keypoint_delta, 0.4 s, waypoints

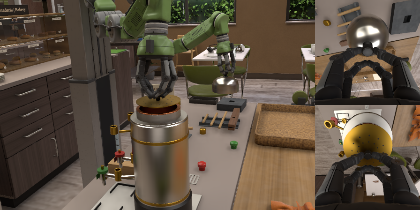R -18 219 817, -7 98 -20, 94 0 -35, 13, tips 19 -13 146, 18 16 146, -18 6 146, -18 -4 146. L 342 331 1594, 17 98 -12, 57 0 82, 21, tips 19 18 146, 18 -19 146, -18 -5 146, -18 5 146. Base. Camera 1331, -1 29 96, 100 5 0

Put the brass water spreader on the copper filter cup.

R499517500513499497488499506t500515493i500477490m500477487r500524486 L499500500492499488509499512t500479491i500533483m500528481r500470480 B500500500
